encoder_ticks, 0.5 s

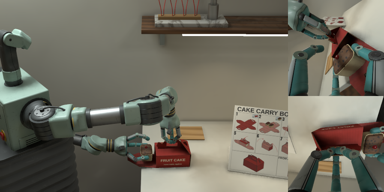R joints 99 40 -115 83 -111 80 93, 595 -294 118, 13 -5 -99, -28 96 -9, 0, tips 0 -7 146, 6 1 145, -9 5 147. L joints 27 1 -70 90 -36 -43 142, 509 -210 74, 80 -59 -7, -54 -67 -50, 84, tips 0 54 147, 38 -22 147, -45 -27 147. Torso joints 437. Base. Camera -366 -1282 1102, 55 68 -48, 78 -63 0
3178,2499,734,2992,787,2963,3108,0,0,-7,146,6,1,145,-9,5,147,2352,2054,1256,3067,1641,1563,3660,84,0,54,147,38,-22,147,-45,-27,147,437,0,0,2048

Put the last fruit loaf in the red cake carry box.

3179,2499,734,2994,786,2964,3110,12,0,9,137,-13,-8,131,14,-9,130,2346,2015,1260,3019,1606,1576,3670,68,0,49,147,37,-21,147,-39,-22,146,437,0,0,2048
